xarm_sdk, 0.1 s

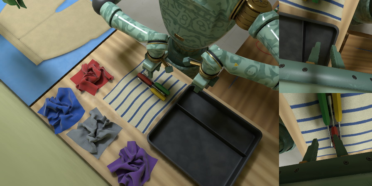R 433 47 75, 0 3 -100, 100 -1 0, 39. L 391 248 129, 0 1 -100, -100 1 0, 27. Base. Camera 856 305 933, -32 -26 -91, -65 76 1
right.set_servo_cartesian([432.6, 46.6, 75.4, 179.9, -1.6, 89.5])
right.set_gripper_position(299)
left.set_servo_cartesian([391.2, 248.1, 128.8, 179.7, 0.7, -90.3])
left.set_gripper_position(208)
base.move(0.0, 0.0, 0.0)

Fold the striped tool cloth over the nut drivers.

right.set_servo_cartesian([411.3, 14.9, 76.9, 180.4, -1.1, 89.5])
right.set_gripper_position(199)
left.set_servo_cartesian([383.8, 220.3, 112.3, 179.6, 0.4, -90.3])
base.move(0.1, 0.0, 0.0)
